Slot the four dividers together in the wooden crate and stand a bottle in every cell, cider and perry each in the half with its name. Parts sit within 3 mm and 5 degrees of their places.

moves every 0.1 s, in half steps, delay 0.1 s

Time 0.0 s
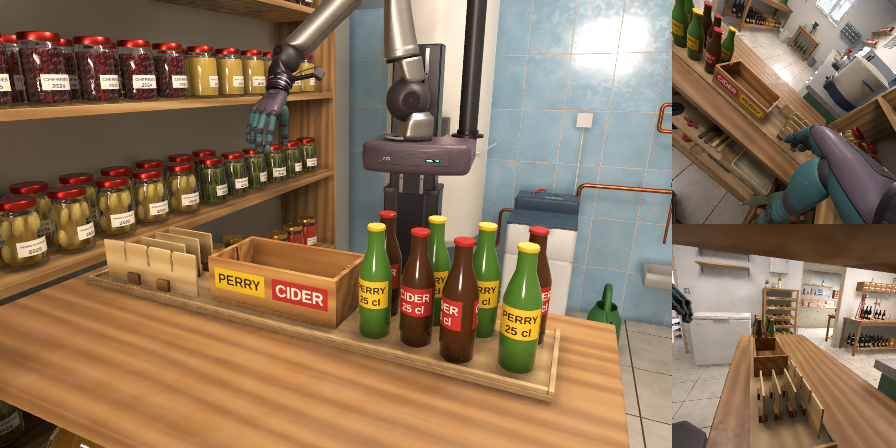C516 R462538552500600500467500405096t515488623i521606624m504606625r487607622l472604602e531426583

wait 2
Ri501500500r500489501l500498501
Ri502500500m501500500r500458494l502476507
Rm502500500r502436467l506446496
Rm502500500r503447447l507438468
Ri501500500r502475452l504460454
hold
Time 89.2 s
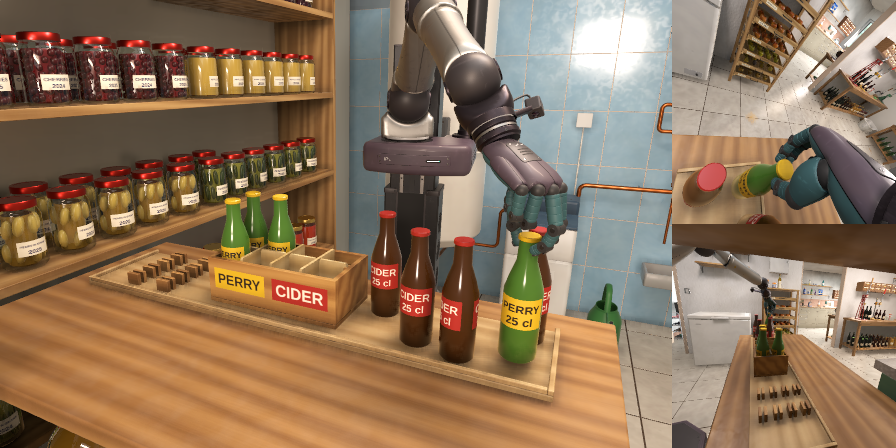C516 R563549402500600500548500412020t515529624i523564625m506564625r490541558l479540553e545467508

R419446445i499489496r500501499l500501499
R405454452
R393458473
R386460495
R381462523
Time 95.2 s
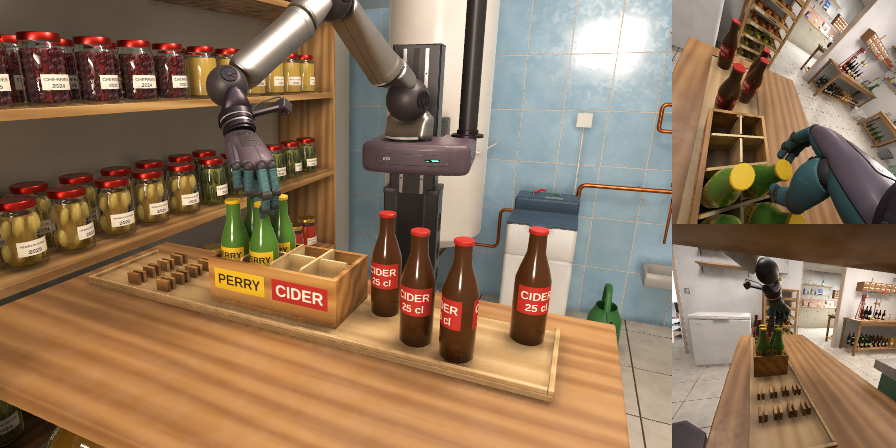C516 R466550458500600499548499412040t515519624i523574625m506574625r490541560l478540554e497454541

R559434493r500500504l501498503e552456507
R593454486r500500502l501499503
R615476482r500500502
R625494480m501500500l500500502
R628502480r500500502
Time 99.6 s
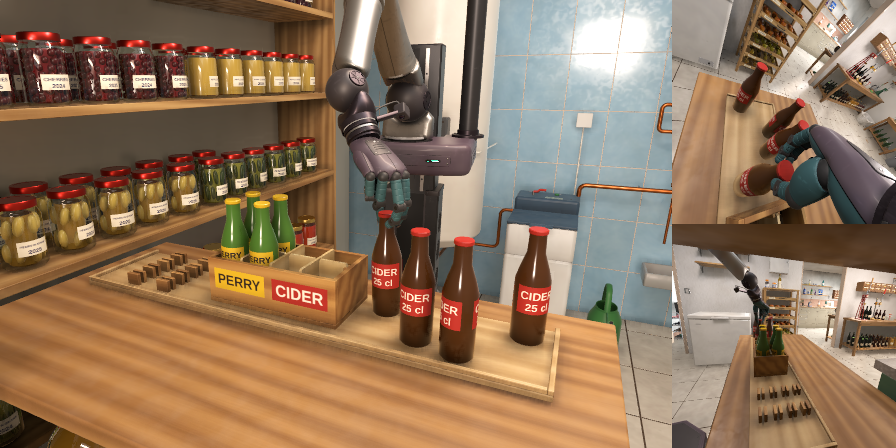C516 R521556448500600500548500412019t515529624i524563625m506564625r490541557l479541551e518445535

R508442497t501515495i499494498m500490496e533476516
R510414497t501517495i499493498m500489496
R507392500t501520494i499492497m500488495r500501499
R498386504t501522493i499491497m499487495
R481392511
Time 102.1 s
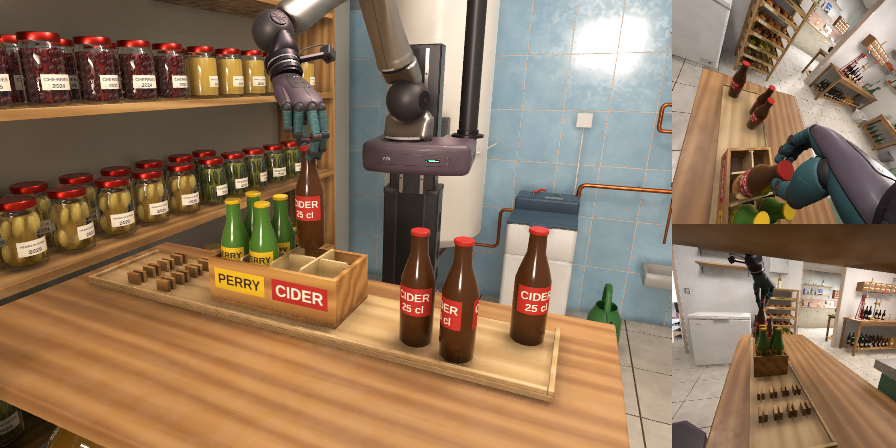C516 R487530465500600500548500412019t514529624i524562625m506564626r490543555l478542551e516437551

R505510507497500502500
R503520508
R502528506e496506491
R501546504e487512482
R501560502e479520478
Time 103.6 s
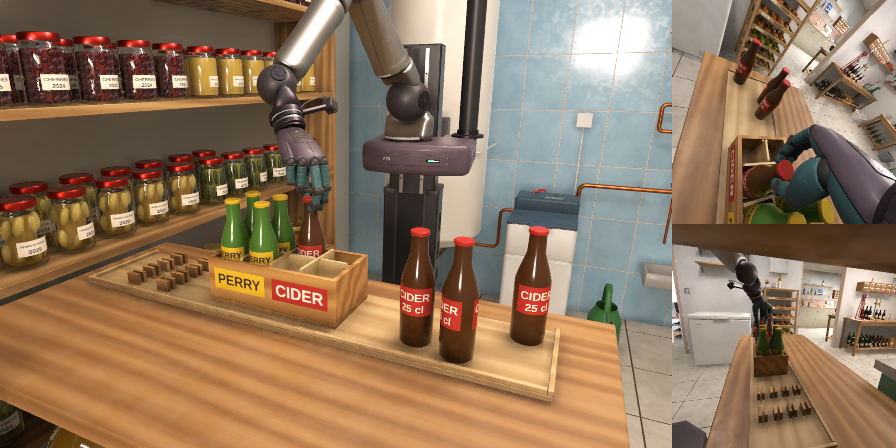C516 R488553465500600498548499412019t515529624i524562625m506564626r490543555l478542551e508444545

hold
R498496501
hold
hold
R501512502t500511497i499496499m500492497
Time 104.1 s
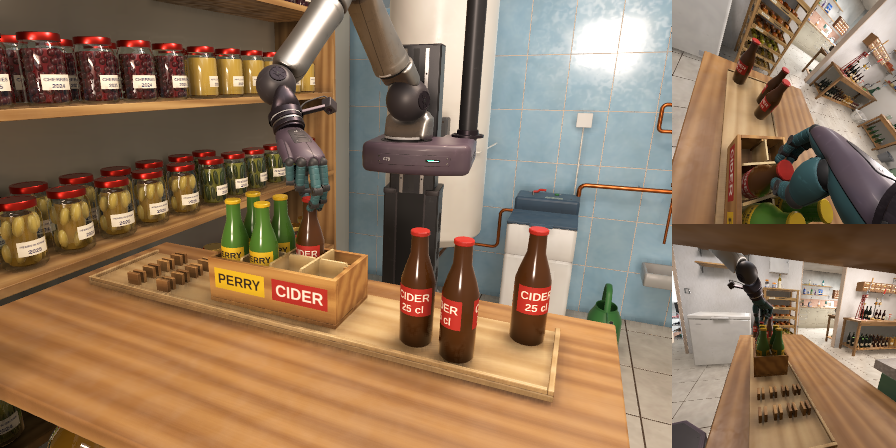C516 R487553465500600498548499412019t515529624i524562625m506564626r490543555l478542551e508445545

R501524502t501500500i500499500m500499500
R501514502t500498500i500502500m500502500
R502500503t500496500i500505500m500505500
R501488504t499490500i500513500m500511500r500499502l500499501
R501480504i500511500r500498506l501497503
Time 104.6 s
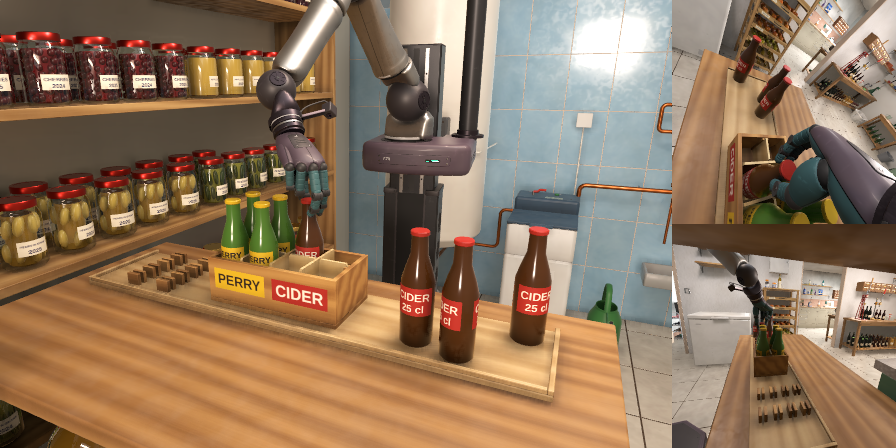C516 R487555465500600498548499412026t516525624i524565625m506567626r490543556l478542551e507445545

R501462504t500495500i500507500m500506500r500499504l500499504
R503440498t500499500r500497504l500499503
R525430477m500499499r500499505l500499506
R551436454
R577458429502500499500
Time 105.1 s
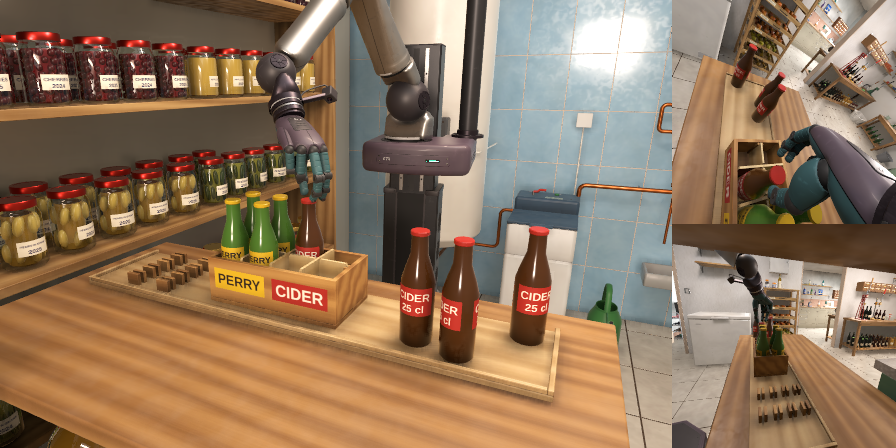C516 R489545463500600498548499412041t515519624i524575625m506574625r490540563l478539557e512441546

R591480414r500500502
R599498408
R601504407
R601504407500500500500
R599506408
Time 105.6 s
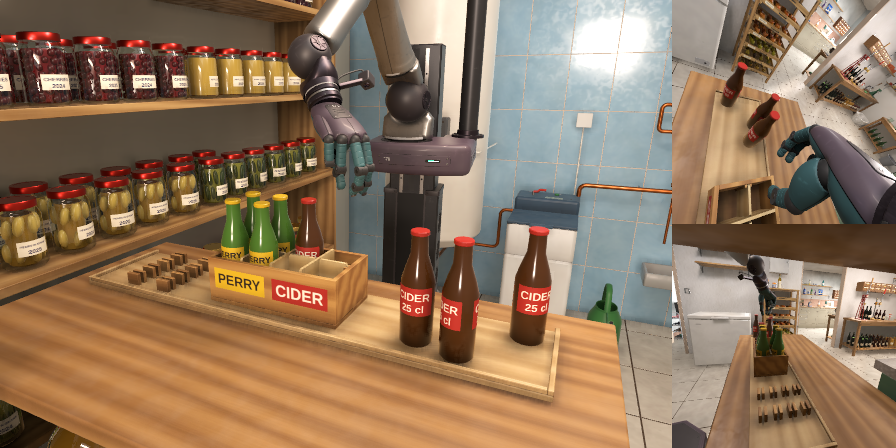C516 R511542442500600499548499412040t515519624i524575625m506574625r490540566l478539559e520444536

R599510408
R594516411500500500500e550540433
R577528429
R553538450
R527532476
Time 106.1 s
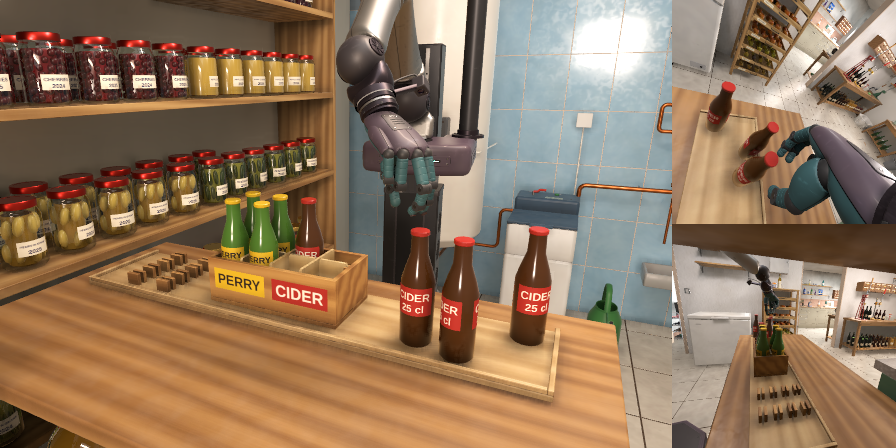C516 R529546425500600500548500412040t515519624i524575625m506574625r490540566l478539559e529452522

hold
hold
R500500503
hold
Rt500505500i500495500m500496500
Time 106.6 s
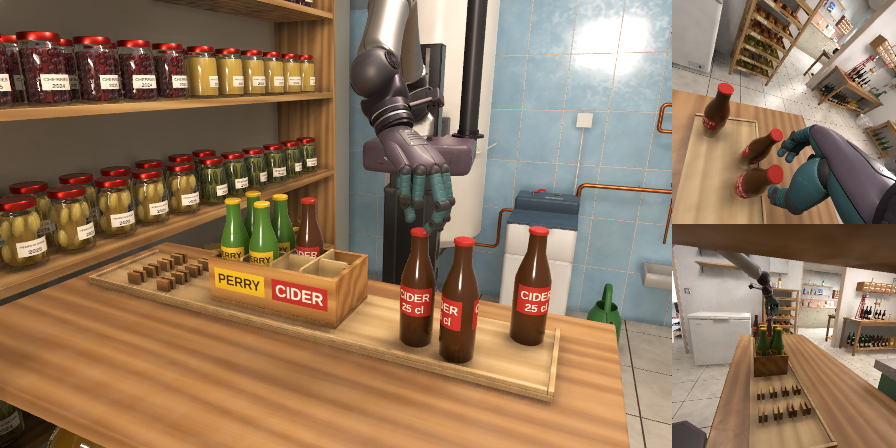C516 R531549423500600500548500412040t515519624i524575625m506574625r490540566l478539559e529454521

R498510504
R498522504t500505500i500495500m500496500
R498534504t500505500i500495500m500496500
R498536501t500504500i500495500m500496500
R500526503t500505500i500495500m500496500
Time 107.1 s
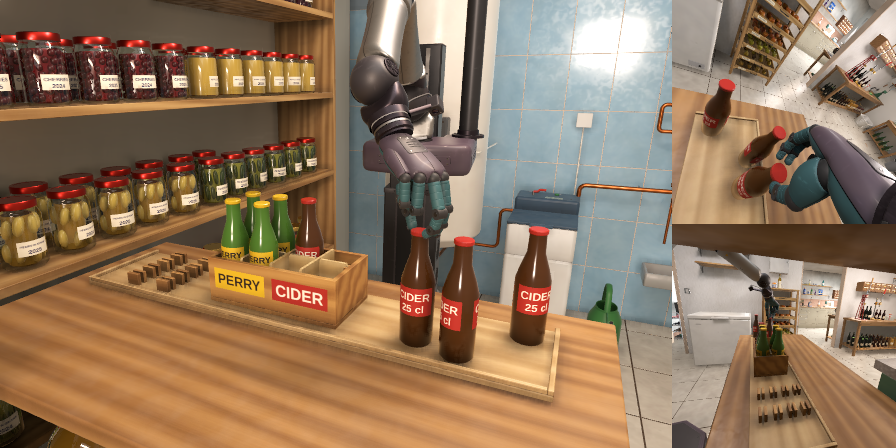C516 R531553423500600500548500412028t515525625i524568625m506569625r490540566l478539559e528456519

Rt500500499i500495500m500496500
R500502503500500500500t500499500i500495500m500496501
Ri499500500m500496501
Rm500495500
Rt500502499i499498499m500499499
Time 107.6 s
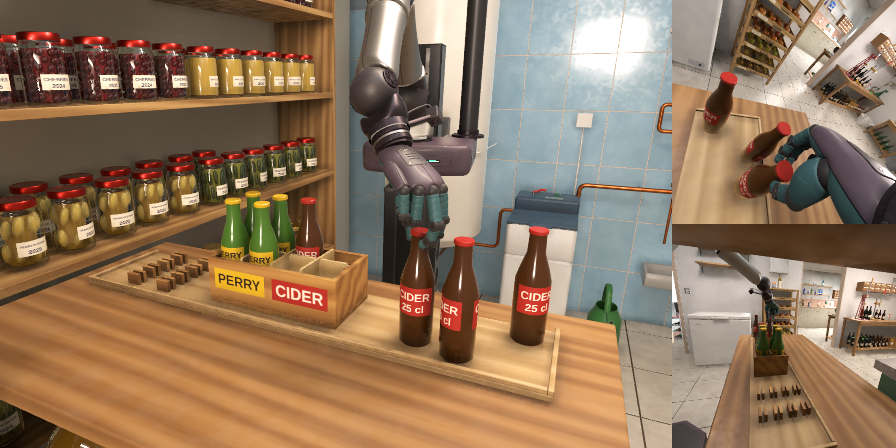C516 R531556423500600500548500412024t515525625i524563626m506563626r490540566l478539559e527457519

Rt501511497i500493498m500496497r500501499l501500499
Rt501520495i499489497m500492496r500500497l501501497
Rt501521494i499489497m500491496
Rt501516496i498491498m500492497r500500497
Rr500500497l500500498
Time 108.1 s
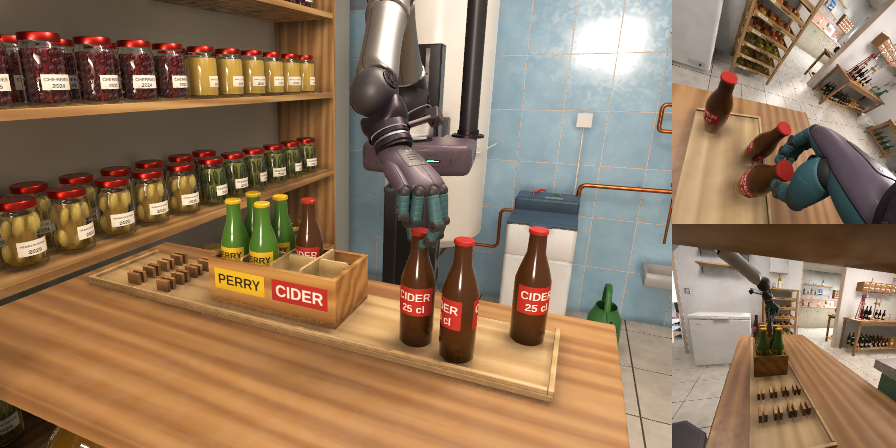C516 R531556423500600500548500412020t515527624i524562625m506563625r490540563l479540557e527457519

Rl500500498
Rr500500497l500500498
Rr500500497l500501498
R498496504
Rt502515496r500501498l500501498
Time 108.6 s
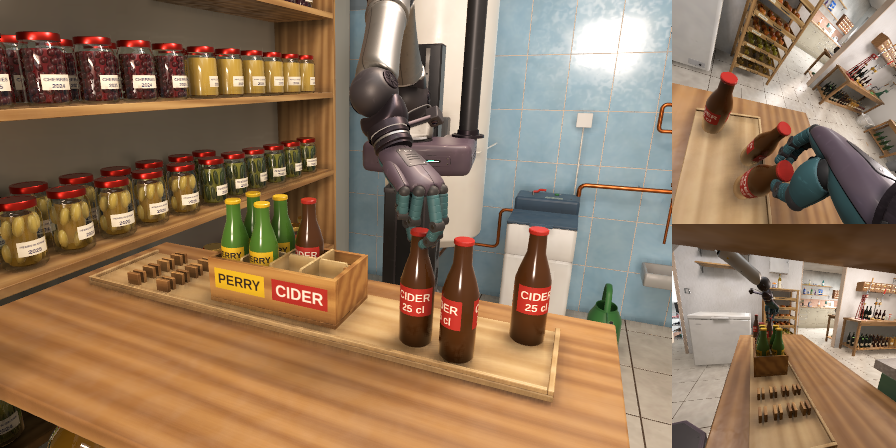C516 R531556423500600500548500412020t515527624i523562626m507563625r491540558l479541553e527457519

hold
R497498502
Rr499501499l500501499
hold
R500490503
R500480503r500501499l500500499
R493458507
R479432515t503518495i499490497r500501499
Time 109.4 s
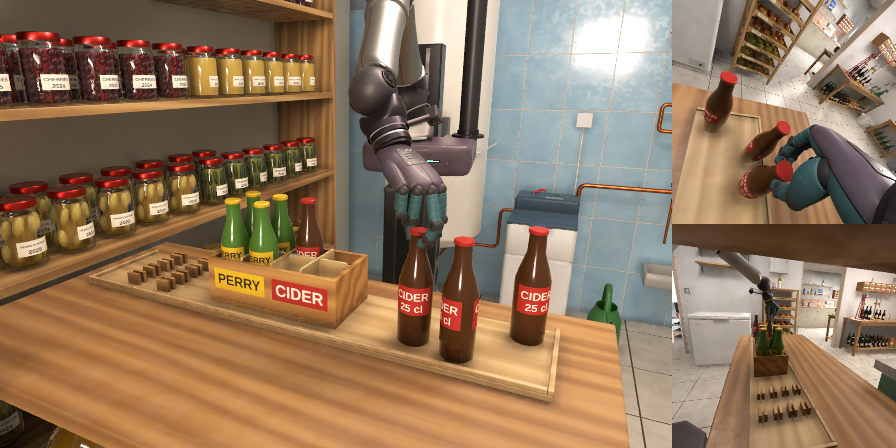C516 R530554423500600500548500412020t515527624i523562626m507563625r490542556l478542551e527456520

R459408524t503520494i499489496m499490496r500501499
R439396536t503522493i498488496m499489496
R422396543
R411406551
R400422556
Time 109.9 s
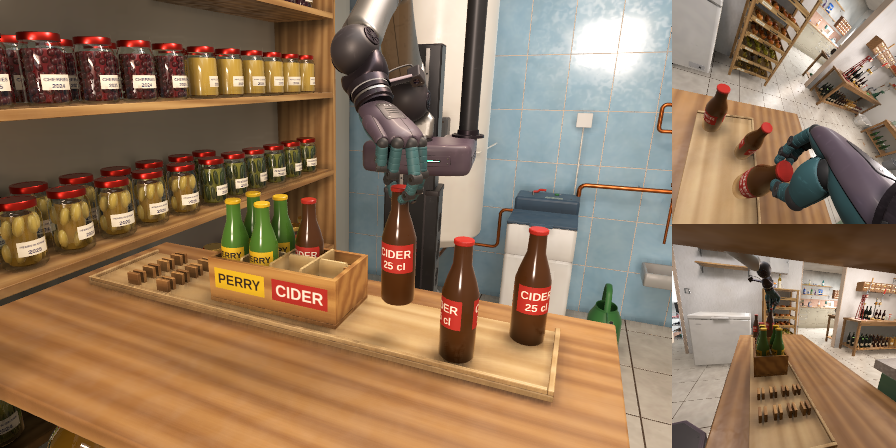C516 R520536429500600500548500412020t515527624i524561626m506562625r490543556l478542551e525447530

R393438561
R389458564e467488533
R384476565e465496527
R387496562
R395508560
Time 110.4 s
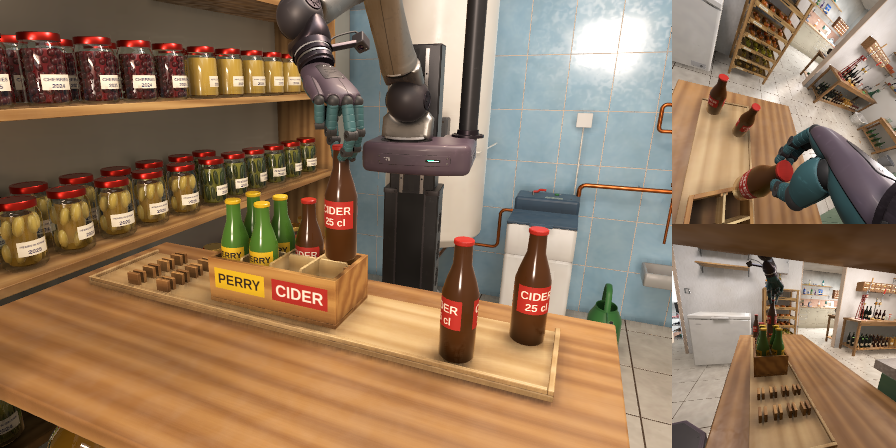C516 R496526442500600500548500412020t515527624i523561626m506562626r490543556l478542551e518444538

R413516550
R433516540
R457512526
hold
hold
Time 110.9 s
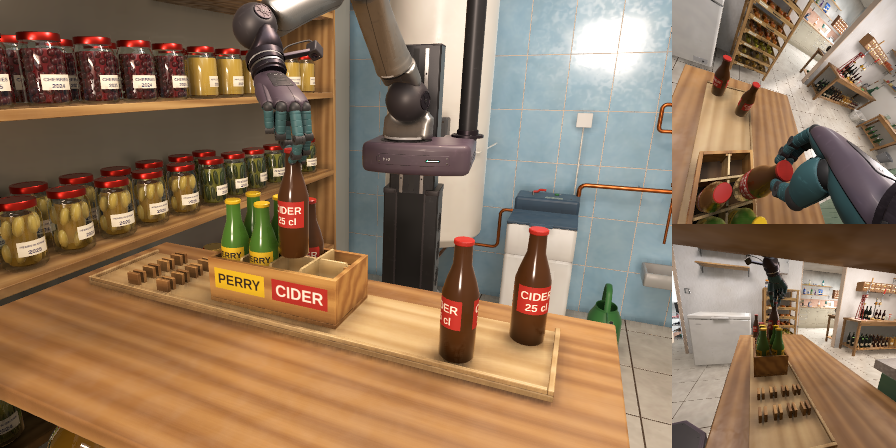C516 R480530451500600500548500412020t515527624i523562626m506562626r490543556l478542551e511445540

hold
hold
hold
hold
R502496503
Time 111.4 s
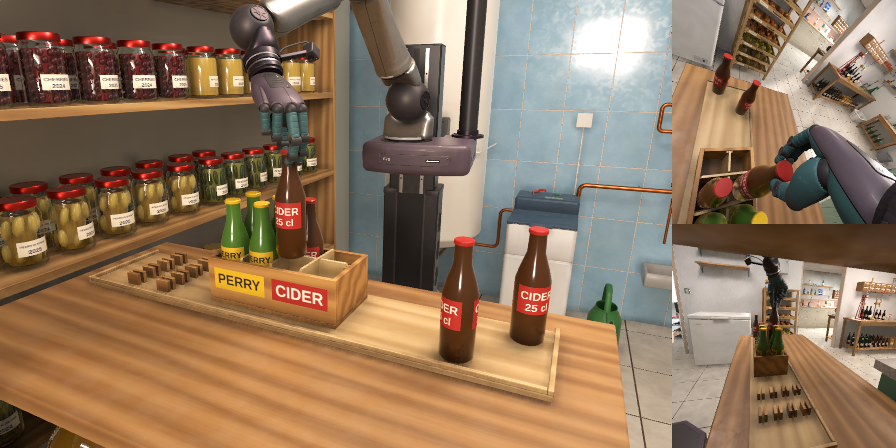C516 R480530451500600500548500412020t515527624i523562626m506562626r490543556l478542551e511445540

hold
hold
R501496502
hold
hold
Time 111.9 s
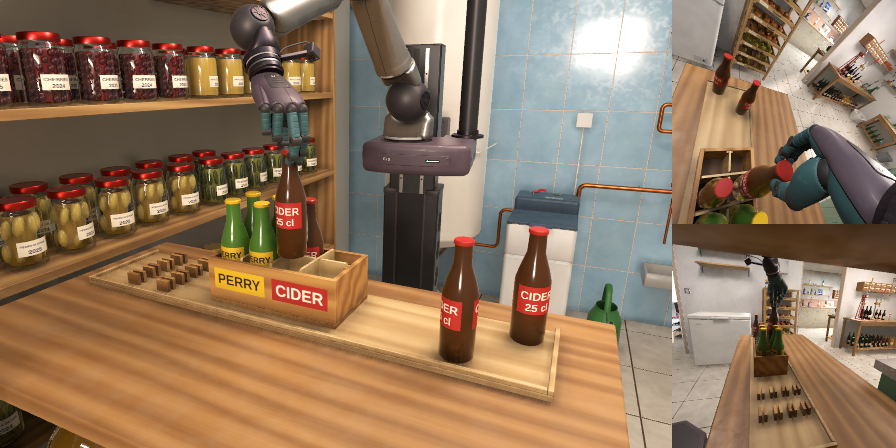C516 R480530451500600500548500412020t515527624i523562626m506562626r490543556l478542551e511445540

R502500503t502522493i498487495
R502502503497500500500
R502506503
R501508502
R501516502
R501526502
